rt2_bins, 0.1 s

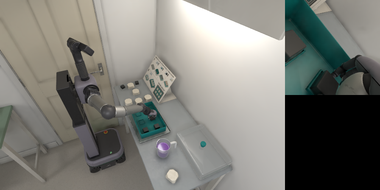R 490 -330 28, 0 0 -100, 100 -2 0, 21, tips 13 16 104, 12 61 105, 5 37 53, -8 36 47. Base. Camera 132 -1125 1099, 24 69 -68, 93 -36 -3

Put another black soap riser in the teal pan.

0 128 128 128 128 128 128 233 127 117 130 126 139 130 128 128 128 128 128 128 128 128 128
